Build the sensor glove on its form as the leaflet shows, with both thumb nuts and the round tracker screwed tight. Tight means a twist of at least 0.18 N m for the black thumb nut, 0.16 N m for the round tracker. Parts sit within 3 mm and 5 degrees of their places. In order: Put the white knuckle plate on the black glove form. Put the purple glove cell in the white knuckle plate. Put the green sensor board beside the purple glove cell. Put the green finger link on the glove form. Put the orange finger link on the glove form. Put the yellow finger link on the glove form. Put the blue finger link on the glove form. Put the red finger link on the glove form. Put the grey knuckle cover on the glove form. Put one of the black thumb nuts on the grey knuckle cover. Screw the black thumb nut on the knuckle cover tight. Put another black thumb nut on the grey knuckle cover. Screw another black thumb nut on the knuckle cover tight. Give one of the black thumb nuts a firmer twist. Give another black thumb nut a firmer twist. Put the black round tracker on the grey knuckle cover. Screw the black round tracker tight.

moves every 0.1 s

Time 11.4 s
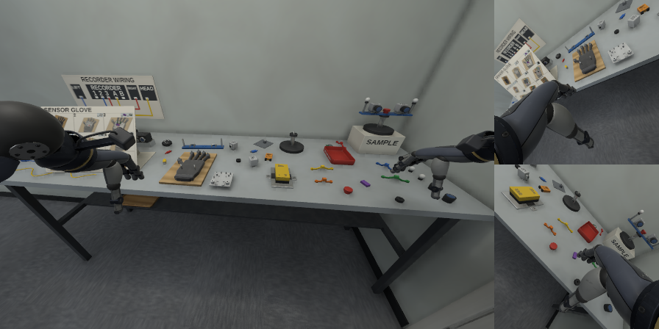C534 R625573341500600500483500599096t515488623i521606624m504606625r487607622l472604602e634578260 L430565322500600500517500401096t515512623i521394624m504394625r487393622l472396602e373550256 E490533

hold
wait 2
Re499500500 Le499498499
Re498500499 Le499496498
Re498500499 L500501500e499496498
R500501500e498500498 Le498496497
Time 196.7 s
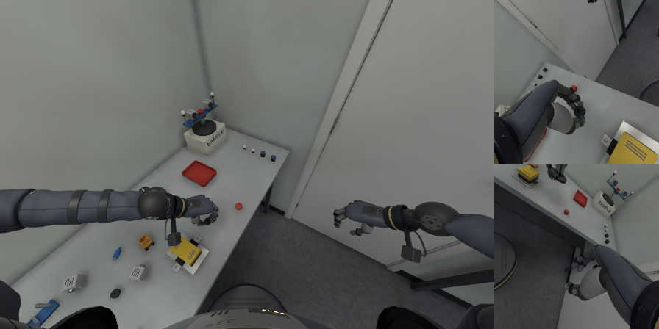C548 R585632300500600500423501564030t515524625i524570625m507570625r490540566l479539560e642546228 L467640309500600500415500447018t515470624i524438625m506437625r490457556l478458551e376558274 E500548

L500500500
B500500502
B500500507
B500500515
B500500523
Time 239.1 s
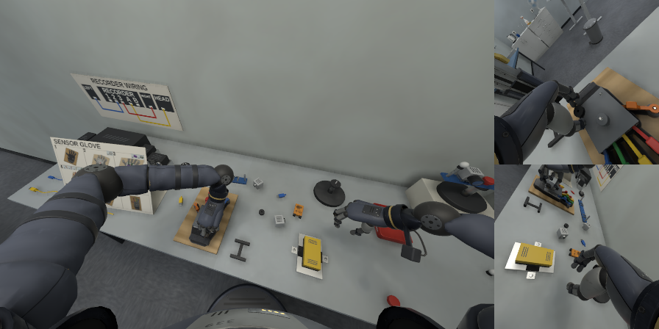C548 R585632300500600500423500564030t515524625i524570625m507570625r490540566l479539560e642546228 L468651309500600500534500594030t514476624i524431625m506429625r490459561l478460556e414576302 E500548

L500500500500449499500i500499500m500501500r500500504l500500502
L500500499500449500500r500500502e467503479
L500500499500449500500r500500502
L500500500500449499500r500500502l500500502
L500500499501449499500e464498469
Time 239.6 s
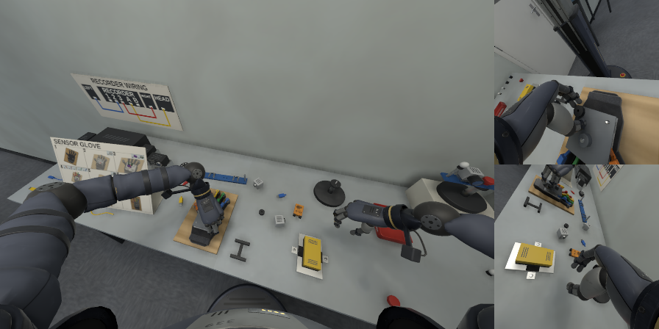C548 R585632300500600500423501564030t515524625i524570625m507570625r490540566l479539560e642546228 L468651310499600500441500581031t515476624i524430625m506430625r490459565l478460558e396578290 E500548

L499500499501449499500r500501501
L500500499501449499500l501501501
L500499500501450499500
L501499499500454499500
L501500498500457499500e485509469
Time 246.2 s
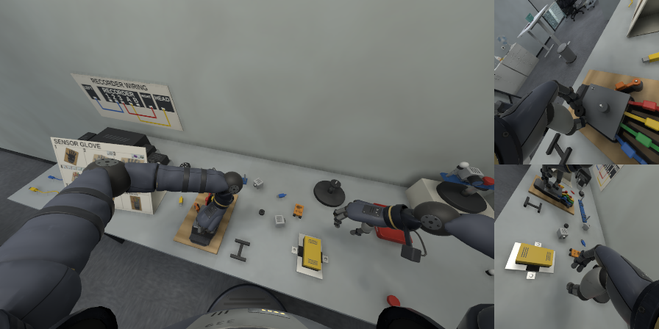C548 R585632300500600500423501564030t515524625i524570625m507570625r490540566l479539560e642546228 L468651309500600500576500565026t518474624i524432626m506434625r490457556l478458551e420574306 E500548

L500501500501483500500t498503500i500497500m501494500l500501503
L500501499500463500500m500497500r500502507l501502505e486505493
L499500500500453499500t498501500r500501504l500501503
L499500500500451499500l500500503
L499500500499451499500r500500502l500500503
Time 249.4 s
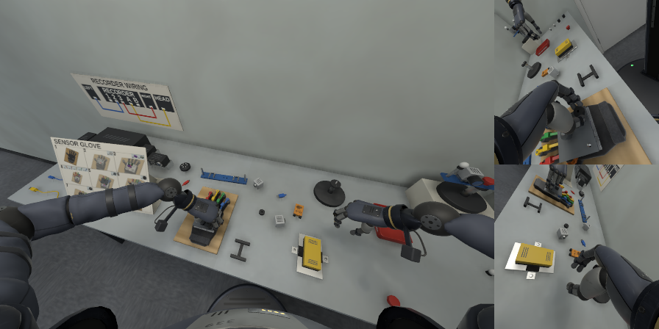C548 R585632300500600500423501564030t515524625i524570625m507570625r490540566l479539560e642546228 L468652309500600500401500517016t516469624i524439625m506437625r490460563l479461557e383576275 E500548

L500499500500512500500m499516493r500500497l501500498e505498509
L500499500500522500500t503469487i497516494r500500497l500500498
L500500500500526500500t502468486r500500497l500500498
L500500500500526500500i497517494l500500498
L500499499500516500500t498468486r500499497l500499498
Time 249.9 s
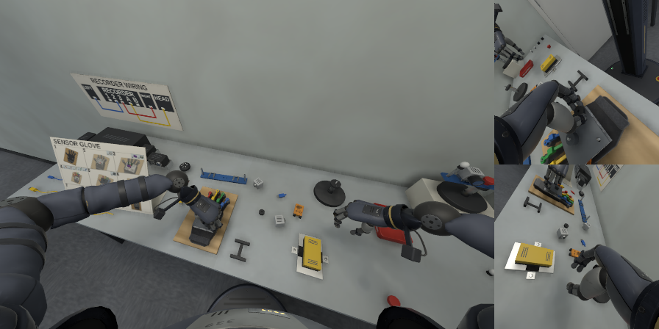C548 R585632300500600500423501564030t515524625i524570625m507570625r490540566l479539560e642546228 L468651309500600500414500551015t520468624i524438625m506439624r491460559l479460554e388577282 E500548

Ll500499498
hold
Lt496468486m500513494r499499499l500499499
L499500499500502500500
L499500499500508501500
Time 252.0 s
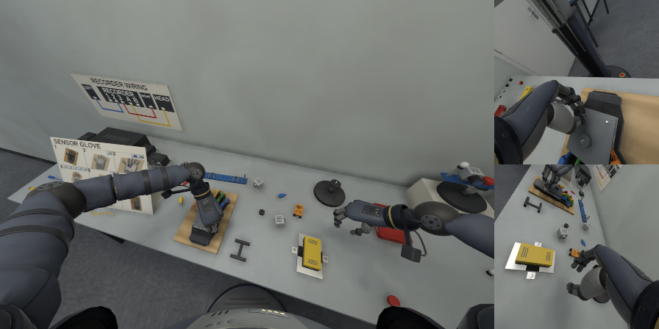C548 R585632300500600500423501564030t515524625i524570625m507570625r490540566l479539560e642546228 L468651309500600500452500588015t519469624i525439625m506439625r490457556l478458551e398578292 E500548

L500499500500515500500
L500499500500516500500
L501500500500515500500i496513494
L502499500500510500500t490469486
L502499500
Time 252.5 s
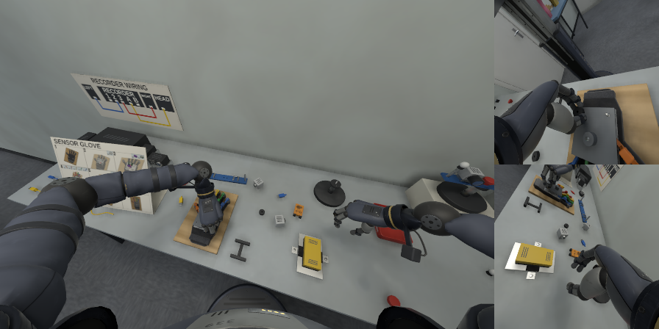C548 R585632300500600500423501564030t515524625i524570625m507570625r490540566l479539560e642546228 L467651309500600500474500597014t519468624i524441625m505438625r490457556l478458551e403578295 E500548

hold
L502499500501501500500
Lt488470486i498514495m500515493
hold
L501500500500500500500
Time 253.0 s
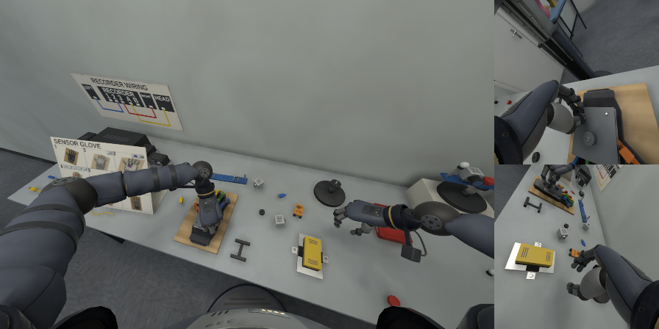C548 R585632300500600500423501564030t515524625i524570625m507570625r490540566l479539560e642546228 L467651309500600500475500597013t519468624i524441625m505438625r490457556l478458551e403578295 E500548

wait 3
Lt490474489i497511496m501513494
Lt495489497i499504499m501506498
L502499500t500501500i500499500m500499500
Lt500502500i500499500m499498500
Lt498502500i500498500m499497500
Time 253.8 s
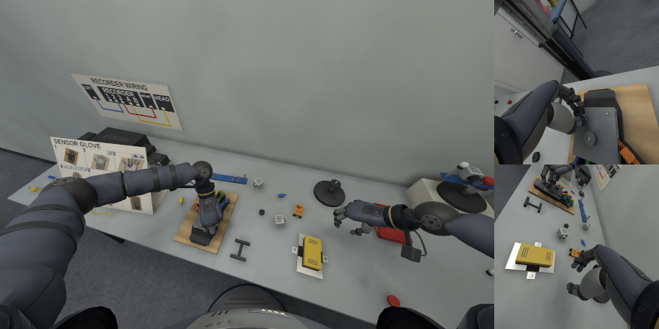C548 R585632300500600500423501564030t515524625i524570625m507570625r490540566l479539560e642546228 L467651309500600500474500597018t521470624i525439625m505436625r490457556l478458551e403578295 E500548

L501500500500501500500t498503500i500497500m500496500
Lt496508500i500490500m501492500r500502503l500501503
Lt495509500i500488500m501494500r500501503
Lt496506500i499493500r500502506l501502506
Lt498501500m501499500r500500504l501501503
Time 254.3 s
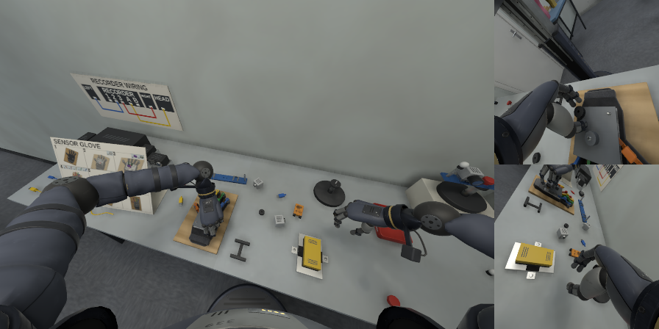C548 R585632300500600500423501564030t515524625i524570625m507570625r490540566l479539560e642546228 L468651309500600500475500597037t516480624i524427625m506429625r490459561l478460555e403578295 E500548

Lr500500502
Lr500500502l500500502
hold
Lr500500502
Lr500500502l500500502
hold
L500499500r500501501l501500501
Lr500501501
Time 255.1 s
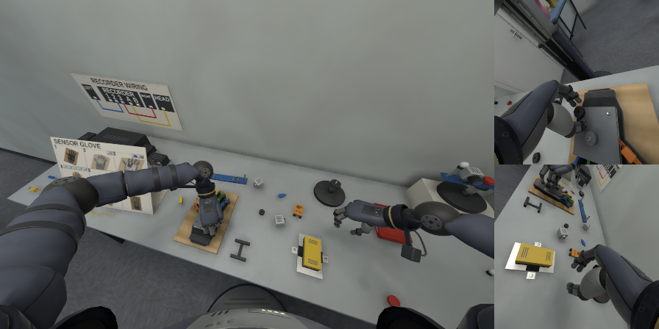C548 R585632300500600500423501564030t515524625i524570625m507570625r490540566l479539560e642546228 L468651309500600500475500597035t515479624i524428625m506428625r490459565l479461559e403578295 E500548

L500498500
L501489500500499500500
L502479501500497500500
L514478505500488500500
L529483511500478500500
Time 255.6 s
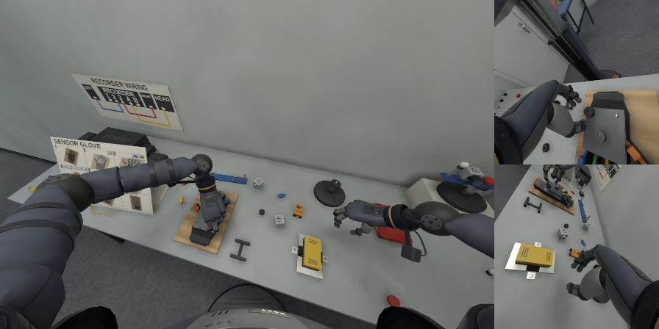C548 R585632301500600500423501564030t515524625i524570625m507570625r490540566l479539560e642546228 L472643311500600500462500593035t515479624i524428625m506428625r490460566l479461559e402576296 E500548

L535490514500472500500
L535495514500470500500e507501504
L533498513500470499500
L531499512501471499500
L529501511501471500500
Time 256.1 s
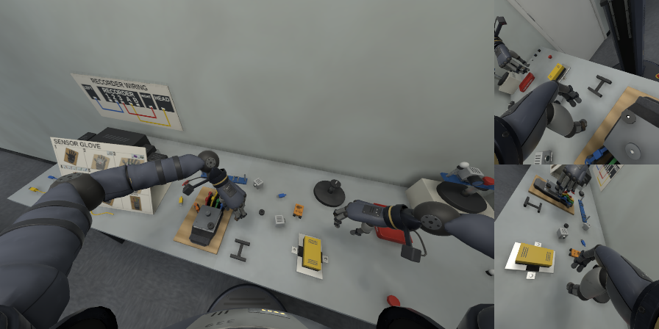C548 R585632300500600500423501564030t515524625i524570625m507570625r490540566l479539560e642546228 L491641318499600500419500558035t515479624i524428625m506428625r490460566l479461559e406577298 E500548

L529500512501470500500
L530500512501470499500e505500503
L530501512500470499500e507499505
L530502512500470499500
L530505511501470500500
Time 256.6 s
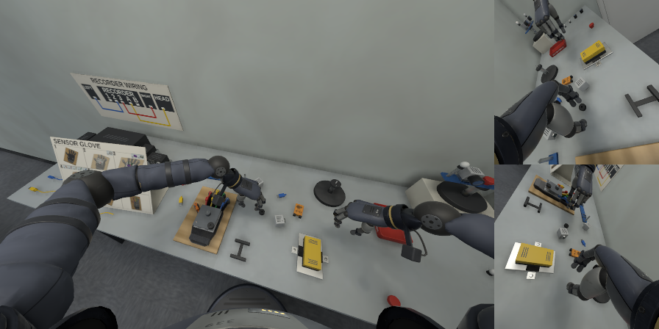C548 R585632300500600500423501564030t515524625i524570625m507570625r490540566l479539560e642546228 L507641325500600499400500505035t515479624i524428625m506428625r490460566l479461559e410578300 E500548

L529511511501470500500
L529519511501471499500
L522527508501473499500
L513532505501477500500
L505529502501485500500
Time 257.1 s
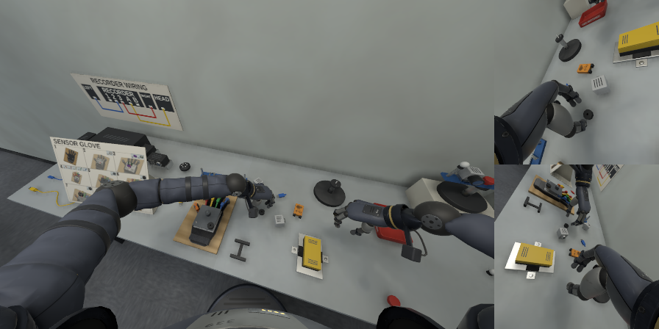C548 R585632300500600500423501564030t515524625i524570625m507570625r490540566l479539560e642546228 L518654330500600499410500457035t515478624i524428625m506428625r490460566l479461559e420587300 E500548

L501522500
L500513500
L499506500
hold
hold
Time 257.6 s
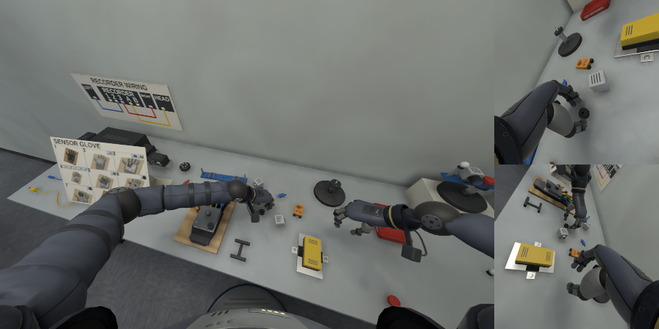C548 R585632300500600500423501564030t515524625i524570625m507570625r490540566l479539560e642546228 L519659330500600500411500455035t515479624i524428625m506428625r490460566l479461559e422592298 E500548

L500505500
L500510500
L500512499
L500510499
L500505500
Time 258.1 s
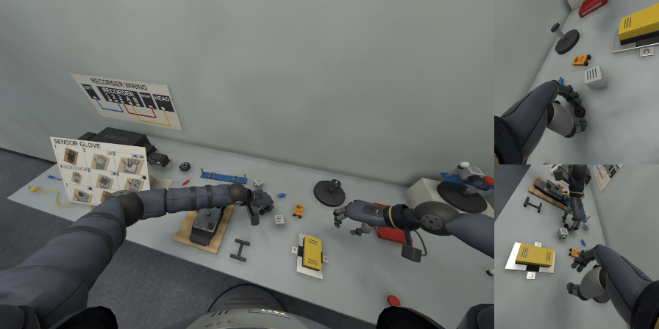C548 R585632300500600500423501564030t515524625i524570625m507570625r490540566l479539560e642546228 L519664330500600500411500455035t515479624i524428625m506428625r490460566l479461559e423594297 E500548

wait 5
L500500501
hold
hold
hold
Lt500496500i500504500m500505500
hold
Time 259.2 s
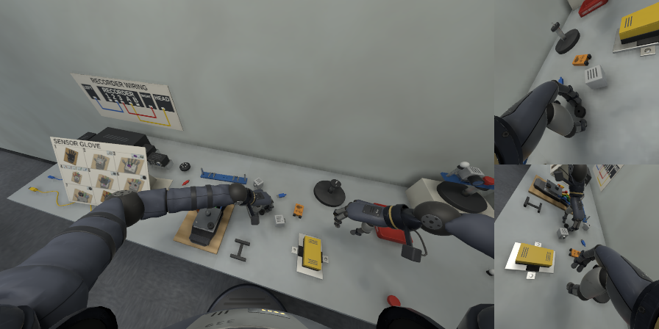C548 R585632300500600500423501564030t515524625i524570625m507570625r490540566l479539560e642546228 L519664330500600500411500455034t515478624i524429625m506429625r490460566l479461559e423594297 E500548

Lt500496500i500504500m500505500
Lt500497500i500504500m500505500
Lt499497500i500504500m500505500
Lt499497500i500505500m500505500
Lt500496500i500505500m500505500
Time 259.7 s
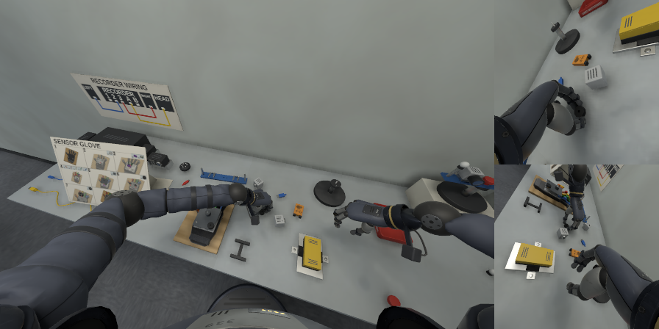C548 R585632300500600500423501564030t515524625i524570625m507570625r490540566l479539560e642546228 L519664330500600500411500455021t515473624i524436625m506437625r490460566l479461559e423594297 E500548

Lt500501500i500505500m500499500
Li500503500
Lt500493498m500504498
Lt501487497i499503499m500507498r500500497l500500497
Lt501491499i499501499m500504499
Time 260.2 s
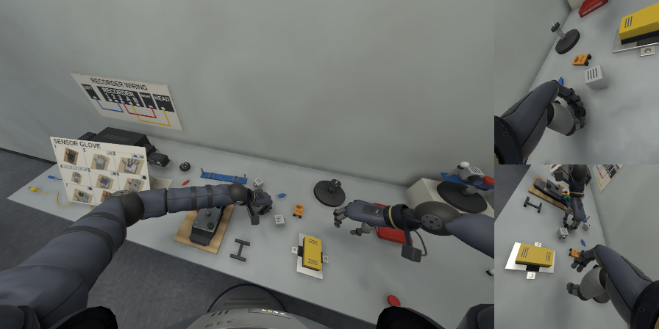C548 R585632300500600500423501564030t515524625i524570625m507570625r490540566l479539560e642546228 L519664330500600500411500455019t515472624i524439626m507438625r490460565l479461559e423594297 E500548

Lt501491499i499503499m500504499r500500497
Lt501491498i499504498m499505498r500500497l501499498
Lt501490497m499506498r500500497l501499498
Lr500500497l500499498
Lr500500497l500500498
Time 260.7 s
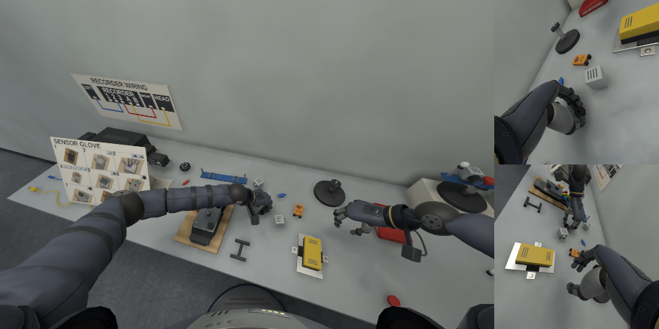C548 R585632300500600500423501564030t515524625i524570625m507570625r490540566l479539560e642546228 L519664330500600500411500455018t515472624i523438625m506438625r490460560l479460555e423594297 E500548

L500493500l500500498
L500481499
L497469499500499500500t500490498r499499498l500499498
L491460498500498500500e485481506
L480459496500497500500e476478502
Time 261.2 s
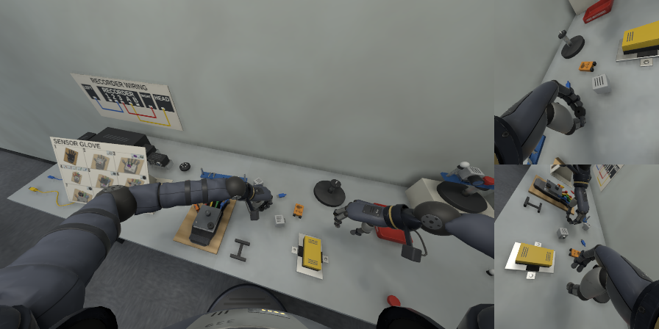C548 R585632300500600500423501564030t515524625i524570625m507570625r490540566l479539560e642546228 L517651330500600500411500454018t515472624i523438625m506438625r490459557l479459552e419589298 E500548

L466466492500496500500r500498499
L455478489500495500500t500488497i500505499m500507497
L449490488500495500500t500486496i499506499
L447498487499495501500m500508497
L447500487499495501500t501486496
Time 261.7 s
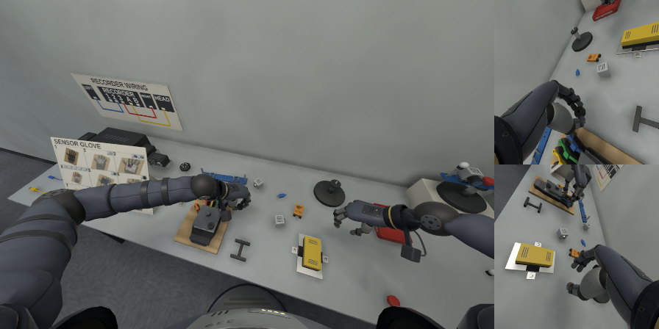C548 R585632300500600500423501564030t515524625i524570625m507570625r490540566l479539560e642546228 L493641324500600501416500446018t515471624i523439625m506438625r490458556l478459551e396581288 E500548

L447500487500495500500e458483466
L447500487500495500500
L448501487499495500500
L450502488499496500500
L456506490500497500500
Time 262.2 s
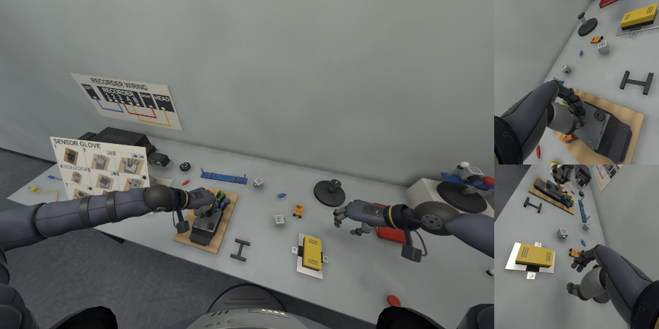C548 R585632300500600500423500564030t515524625i524570625m507570625r490540566l479539560e642546228 L464641316500600500421501438018t515471624i523438625m506438626r490458556l478459551e376571267 E500548

L465510492500497500500
L477514494
L488516498
L496513500
L500506500
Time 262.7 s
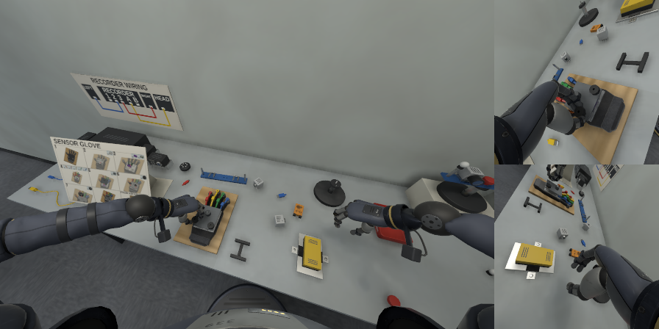C548 R585632300500600500423501564030t515524625i524570625m507570625r490540566l479539560e642546228 L453648314501600500423501436018t515471624i523438625m506438626r490458556l478459551e372569259 E500548

hold
hold
hold
L500501499501500501500
L501501499503500501500
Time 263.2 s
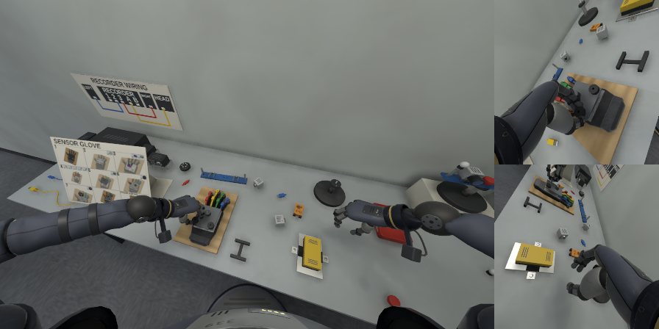C548 R585632300500600500423501564030t515524625i524570625m507570625r490540566l479539560e642546228 L453648314500600501423501436018t515471624i523438625m506438626r490458556l478459551e372569259 E500548

L501501499
L500502499
L500502500
L500502500
L500502500
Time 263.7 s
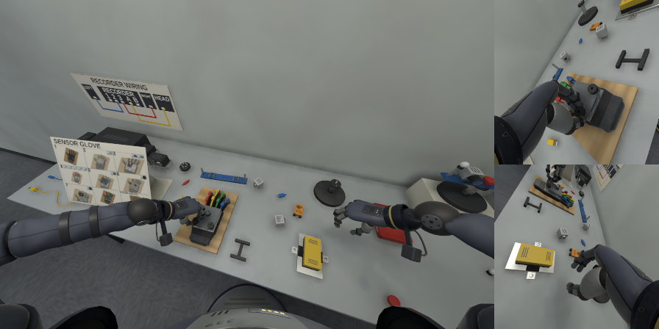C548 R585632300500600500423501564030t515524625i524570625m507570625r490540566l479539560e642546228 L453649313499600503423502436018t515471624i523438625m506438626r490458556l478459551e372570258 E500548

L500502500
L500502500
L500502500
hold
hold
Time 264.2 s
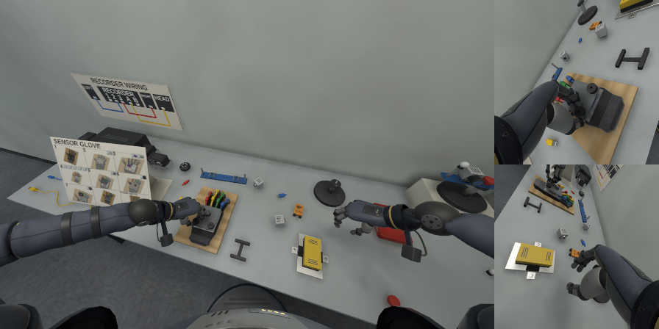C548 R585632300500600500423501564030t515524625i524570625m507570625r490540566l479539560e642546228 L453650314500600503423502436018t515471624i523438626m506438626r490458556l478459551e372570259 E500548

L500500499500512501500e501490509
L500500499500523501500
L499501500499526500500
L499500500499527500500t499489497i500505498
L499500500500529500500t499488497i500506498m500508496
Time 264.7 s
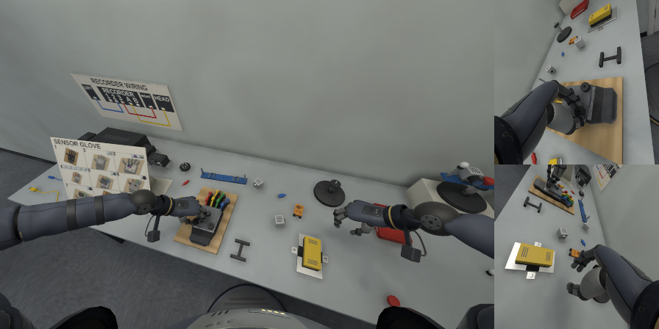C548 R585632300500600500423501564030t515524625i524570625m507570625r490540566l479539560e642546228 L453650313500600503405501469018t516471624i523438626m506438626r490458556l478459551e373565265 E500548

L499501500500530500500t499487497m500509496e507498516
L499500500500532500500
L499500500500539500500t499487496
L499500500500547500500
L499500500499550500500e525507533
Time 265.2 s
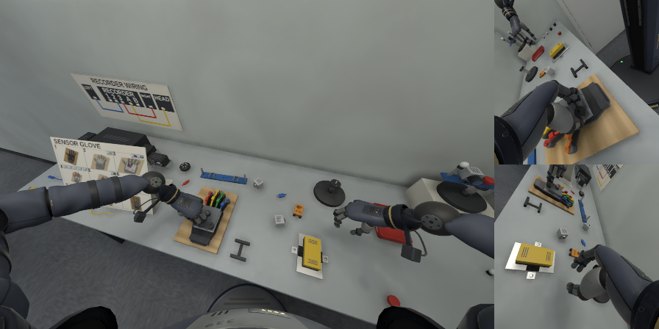C548 R585632300500600500423501564030t515524625i524570625m507570625r490540566l479539560e642546228 L453650313502600503408501538018t515471624i524438625m507438625r490458556l478459551e380567276 E500548

L500500500499550500500
L500500500500550501500e531502534
L500500500500550501500
L500500500500550501500
L500500501500550500500e531497526
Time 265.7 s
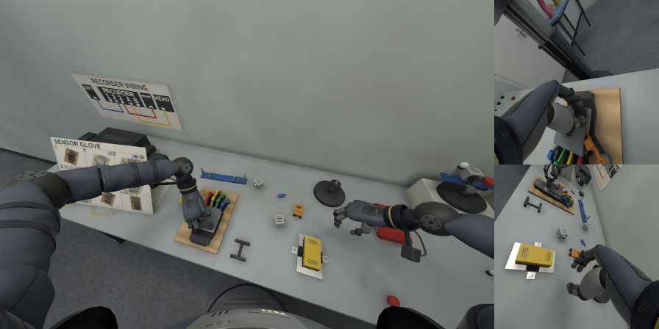C548 R585632300500600500423501564030t515524625i524570625m507570625r490540566l479539560e642546228 L453651313503600499478501598018t515471624i524439625m507438625r490458556l478459551e396569294 E500548

L500500501500550500500
L500500500501550501500
L500500500501551501500e524493516
L500500501500547501500
L500500501500529500500t501487496
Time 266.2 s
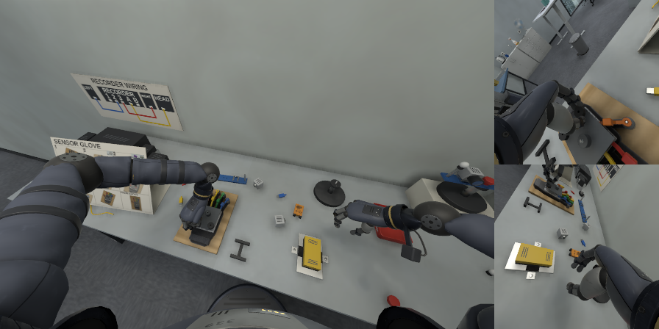C548 R585632300500600500423501564030t515524625i524570625m507570625r490540566l479539560e642546228 L453651313501600497566502575018t515471624i524439625m507438625r490458556l478459551e409566303 E500548

Lt501489498i499504499m499508497
Lt501488497i499505498m499509496
Lt501487496
Lt500492498i499503499m500506498
L500500500501500501500t500497499i500501500m500502499
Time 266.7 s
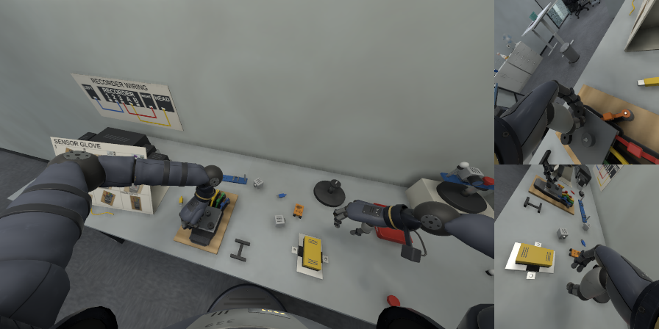C548 R585632300500600500423501564030t515524625i524570625m507570625r490540566l479539560e642546228 L453651314501600497572501569018t515471624i524439625m506438625r490458556l478459551e410566304 E500548

Lt500501500i500499500m500499500
L500500500501500500500t500502500i500498500m500498500
Lt500503500i500497500m500497500
L500500500501499500500t500504500i500496500m500496500
L501500499502496500500i500494500m500494500r500500503l500501502
